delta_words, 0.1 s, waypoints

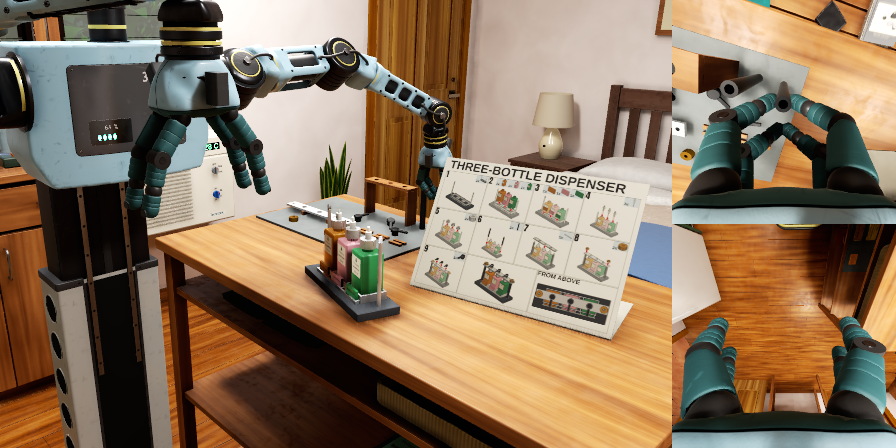R -141 165 629, 0 100 0, 74 0 67, 112, tips 19 -66 131, 19 66 131, -19 66 131, -19 -66 131. L 268 421 1583, 9 98 15, 84 0 -54, 9, tips 18 12 130, 19 -13 130, -19 -6 130, -19 4 129. Base. Camera 548, 0 31 95, 100 -1 0

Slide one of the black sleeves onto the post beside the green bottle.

R right 1 tipaway 0 L up 25 close 9t500484492i500526485m500523485r500478485 B500500500
